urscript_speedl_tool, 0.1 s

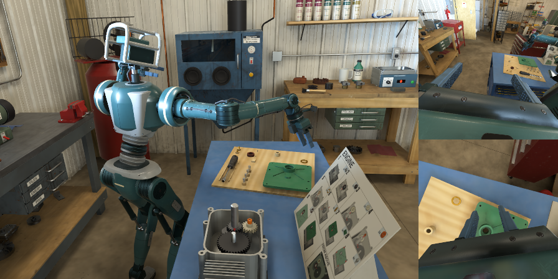R 407 534 1252, 41 91 -8, 29 -21 -93, 45. L -301 291 1816, 96 24 -12, -15 12 -98, 110. Base. Camera 682, -1 37 93, 100 4 0

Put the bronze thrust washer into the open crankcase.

speedl(in_tool([0.096, -0.180, 0.066, 0.34, -0.51, -0.04]), a=5) # right
rq_move(150) # right
speedl(in_tool([0.000, 0.000, 0.000, 0.00, 0.00, 0.00]), a=5) # left
rq_move(0) # left
set_base([0.000, 0.000, 0.00])
